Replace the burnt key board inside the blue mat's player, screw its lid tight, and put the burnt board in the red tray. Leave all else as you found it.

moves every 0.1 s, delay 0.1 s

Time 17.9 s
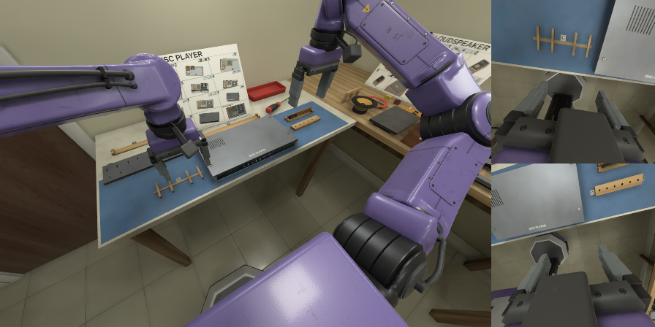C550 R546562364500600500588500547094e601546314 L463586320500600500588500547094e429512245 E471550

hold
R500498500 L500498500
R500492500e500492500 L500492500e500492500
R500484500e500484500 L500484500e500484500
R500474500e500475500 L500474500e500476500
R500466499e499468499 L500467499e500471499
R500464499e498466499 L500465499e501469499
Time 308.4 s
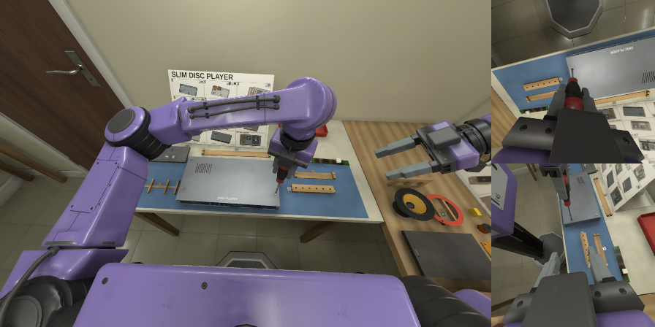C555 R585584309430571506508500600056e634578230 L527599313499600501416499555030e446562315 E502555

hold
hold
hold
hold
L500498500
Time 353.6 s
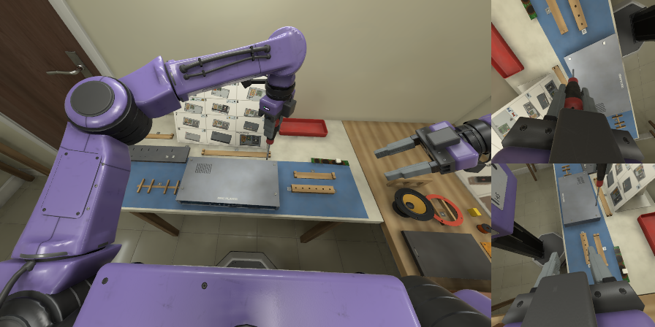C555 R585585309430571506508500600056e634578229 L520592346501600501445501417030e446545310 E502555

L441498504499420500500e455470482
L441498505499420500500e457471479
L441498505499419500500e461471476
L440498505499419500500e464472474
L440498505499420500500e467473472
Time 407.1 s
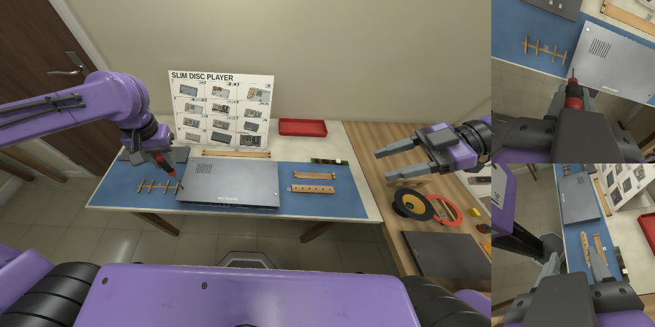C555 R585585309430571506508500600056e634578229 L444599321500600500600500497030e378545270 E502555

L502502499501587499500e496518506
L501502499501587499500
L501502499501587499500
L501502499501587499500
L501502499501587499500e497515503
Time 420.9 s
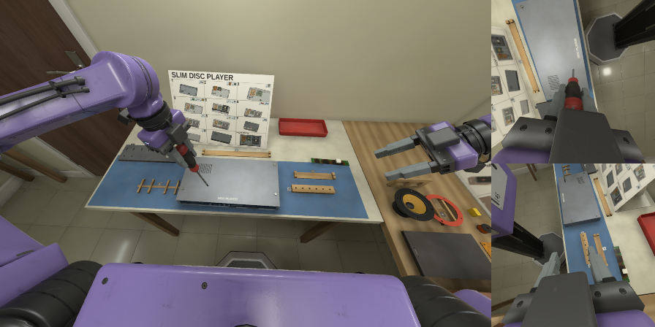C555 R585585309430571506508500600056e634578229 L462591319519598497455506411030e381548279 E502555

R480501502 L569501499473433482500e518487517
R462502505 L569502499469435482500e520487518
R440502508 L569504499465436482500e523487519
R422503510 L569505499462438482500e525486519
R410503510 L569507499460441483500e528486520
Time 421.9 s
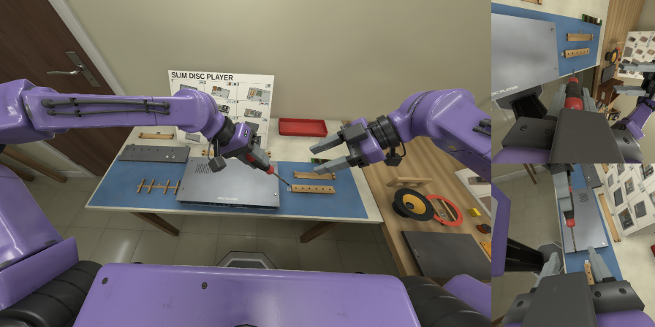C555 R542587315430572505507500600056e633564249 L514594318567574493572433482030e399538293 E502555

R446531503
R458531502
R471525502 L501500500500500499500
R481518501
hold
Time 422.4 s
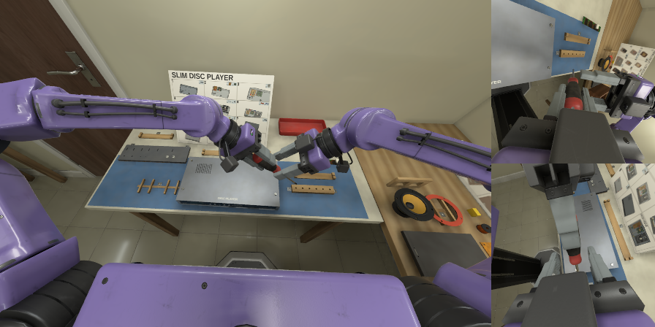C555 R522598317430571505508500600056e628557265 L517594318570571494571430495030e401536293 E502555

hold
hold
hold
R500500500500500500460
R500500500500500500460
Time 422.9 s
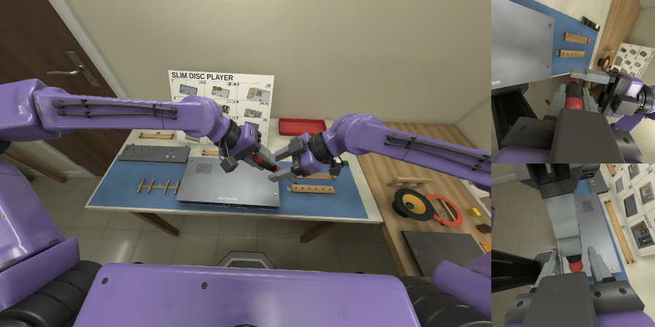C555 R519600317430571506508500600056e627557267 L517594318571571494570429494030e401537294 E502555

R500500500500500500460
hold
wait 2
L499500501500499500525
hold
hold
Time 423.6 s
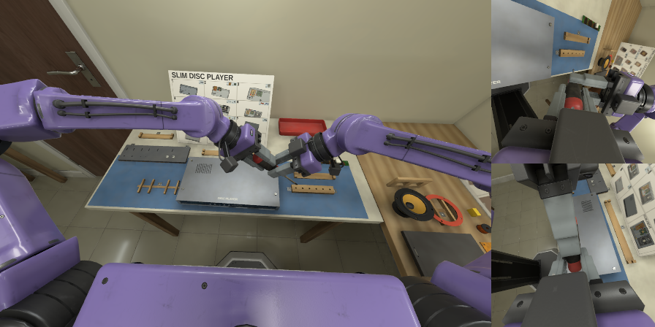C555 R519600317430571506508500600030e627557267 L517594318571571494570429494045e401537294 E502555

hold
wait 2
L497496500
L491490500
L480479501
R500500501 L466468501501501501500
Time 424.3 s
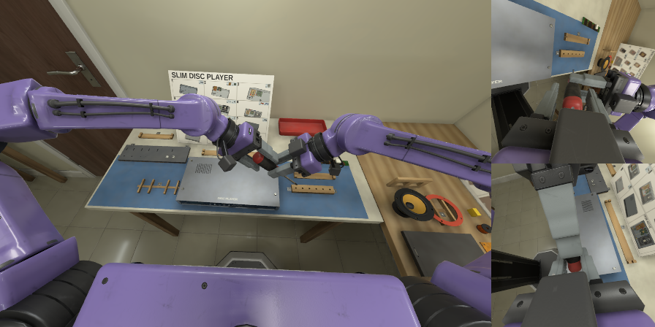C555 R519600317430571506508500600030e627557267 L516593318571571495570429495055e400537293 E502555

R505504507500499497500 L451464500502503503500e464508469
R513510517501497493500 L438470496504508508500e461512466
R525518532501494487500 L426484491506514514500
R537526548502492481500 L416501487509521520500
R547533559502490476500e479492532 L410514484511525524500
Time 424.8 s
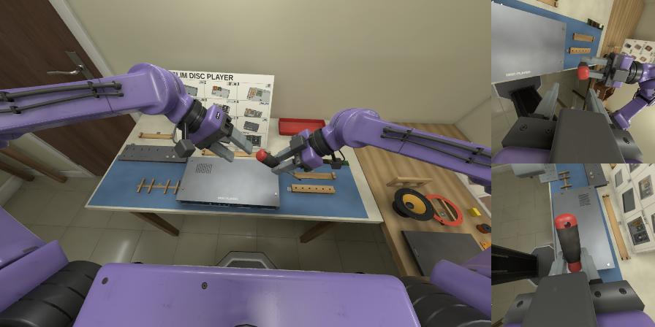C555 R522602321433574504505499600030e626556269 L499583318566575493574434488055e388539282 E502555

R552536565503489473500e474492537 L406521482513528527500
R555537568503489472500e470494539 L404524481513529529500
R556537569503489471500e466494540 L403523482514529530500
R556537569503489471500e463498540 L403523482514529530500
R556537568503489471500e460502540 L405522484513529529500
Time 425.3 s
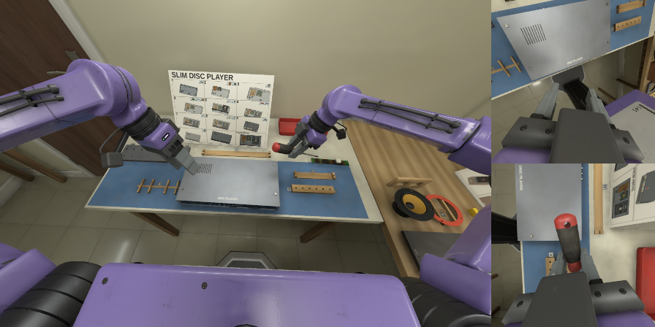C555 R543617347464593498489497599030e617554282 L460590311532594491580468449055e376548269 E502555

R550539562503490474500e461508537 L416519486512526526500
R541543551503492479500e466515532 L432515489509521521500
R529548536502494485500 L454510493506514516500
R518551521502497491500 L474506496503508510500
R510548510
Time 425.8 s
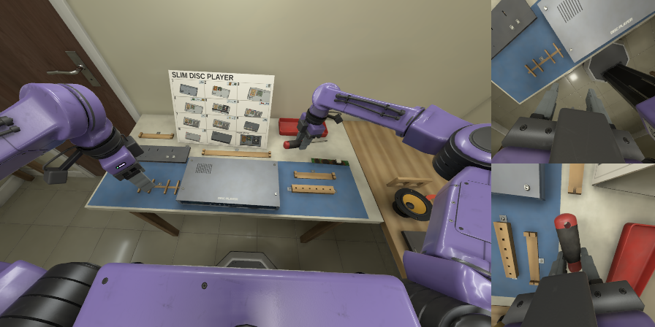C555 R560633367491600498477500597030e604557295 L433596306504600500567497426055e369564256 E502555

R504540503
R501528501
R500518500
hold
R500505500
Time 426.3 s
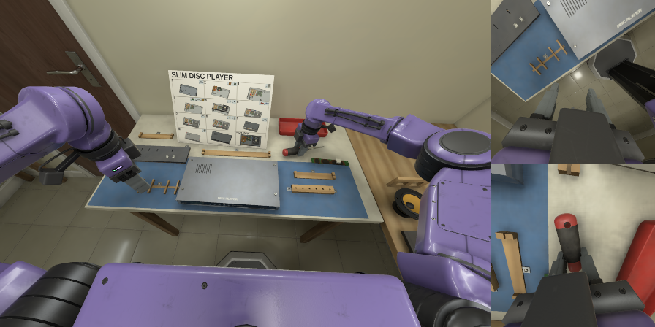C555 R561646369494600499477500597030e600563299 L431597306500600500565500424055e368565255 E502555

hold
hold
hold
hold
R500499499500500500510 L500500500500500500485
hold
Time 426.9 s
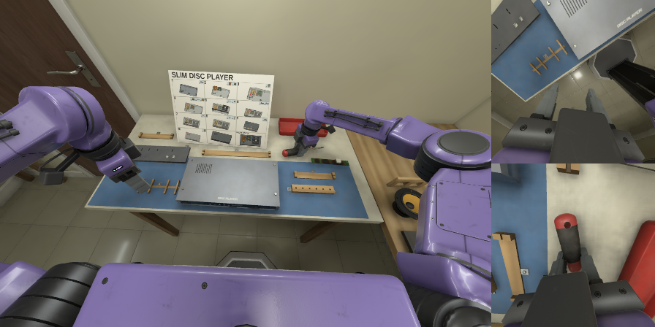C555 R561646369494600499477500597030e600564299 L431597306500600500565500424055e368565255 E502555

hold
R500500500
R500499500
R500498500
R500490500
R500479500
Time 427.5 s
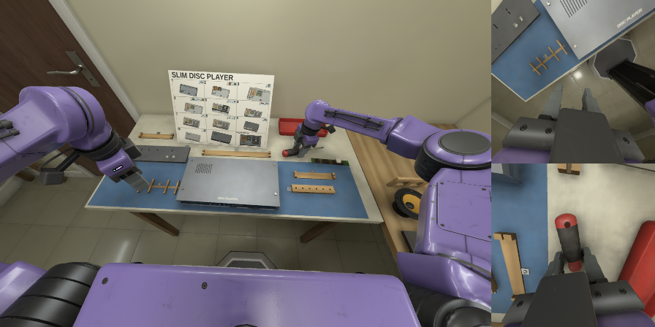C555 R561646369494600499477500597040e600563299 L431597306500600500565500424040e368565255 E502555

R502465499e506486494
R506452497500502499500e509481490
R519451491500506499500
R538460483500512498500
R556475475500518497500
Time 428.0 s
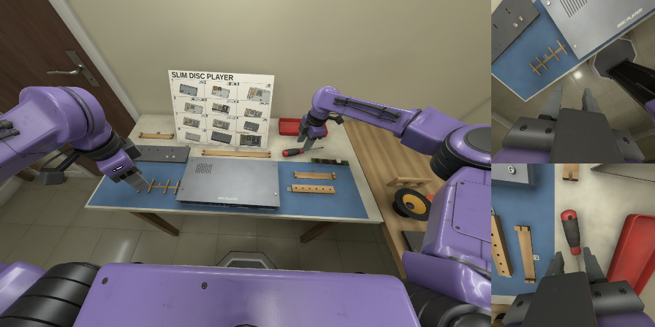C555 R564632367495600500479499598040e603558296 L431597306500600500565500424040e368565255 E502555

R571490468500523496500
R572500466499524496500e542500457
R564507470499521497500e535505462
R546510477499516498500
R528511486
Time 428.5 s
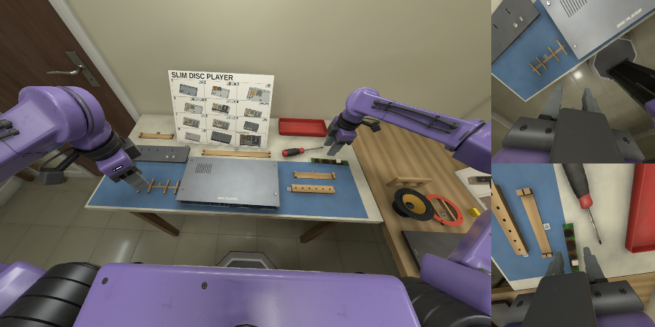C555 R587629357499600501506499600040e617554281 L431597306500600500565500424040e368565255 E502555

R514509493
L499500500
hold
hold
hold
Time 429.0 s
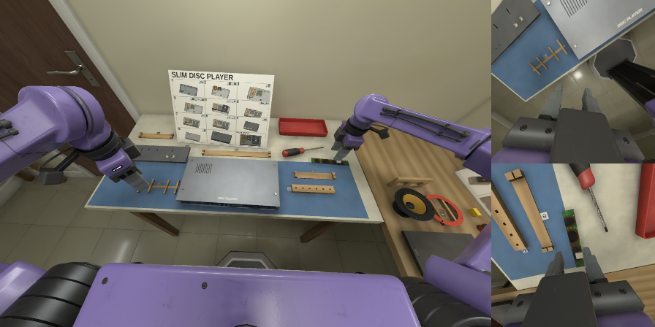C555 R593631354500600500512500599040e621556277 L431597306500600500565500424040e368565255 E502555

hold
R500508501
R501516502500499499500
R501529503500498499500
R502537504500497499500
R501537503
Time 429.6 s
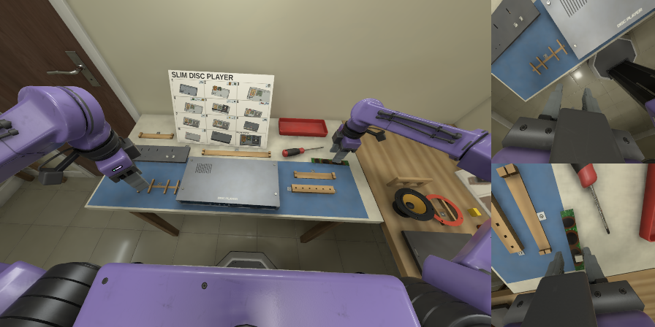C555 R593636355501600500511500599040e620557278 L431597306500600500565500424040e368565255 E502555

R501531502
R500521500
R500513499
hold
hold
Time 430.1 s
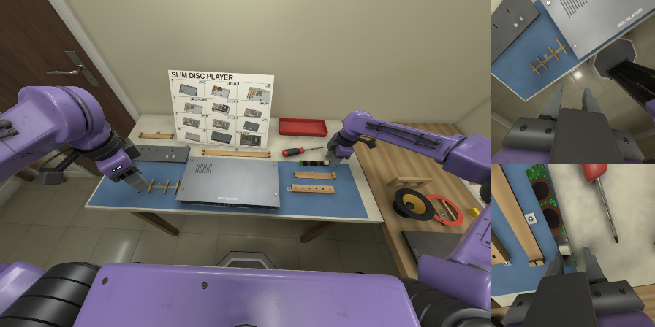C555 R593646355501600500510500600040e619560281 L431597306500600500565500424040e368565255 E502555

hold
hold
R498494499
R494483498500499500500e503496495
R482467496500498500500
R470455494500496500500
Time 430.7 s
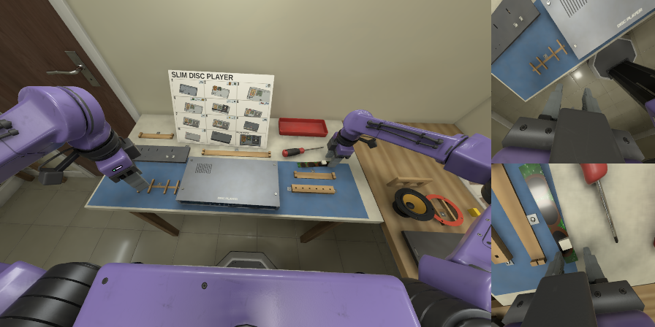C555 R592644355501600500509500600040e619560281 L431597306500600500565500424040e368565255 E502555

R463458492500495500500
R464469492500495500500
R474485494
R485496497
R494501499
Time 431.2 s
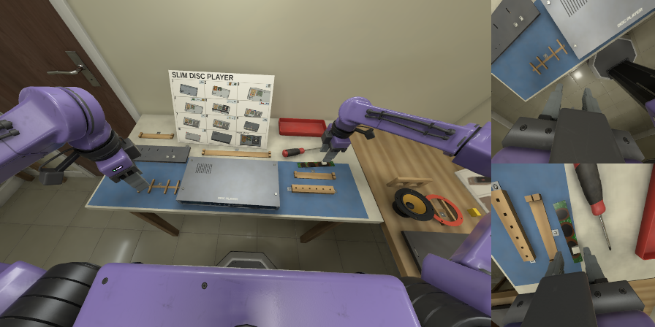C555 R581632352501600501504499600040e618554280 L431597306500600500565500424040e368565255 E502555

hold
hold
hold
hold
R497508499500497500500
R494516499500495500500
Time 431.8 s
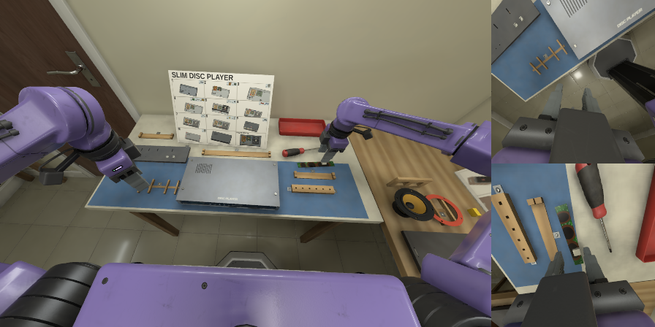C555 R580632352501600500504500600040e617554281 L431597306500600500565500424040e368565255 E502555

R492528498500493500500e498512507
R491536499500492500500e497516509
R493537499
R496532500
R498521500
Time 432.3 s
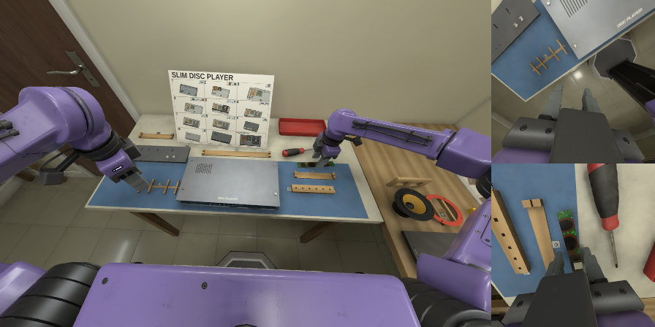C555 R577643352501600500496500600040e616558284 L431597306500600500565500424040e368565255 E502555

R500512500
hold
hold
hold
hold
R500503500500500500496
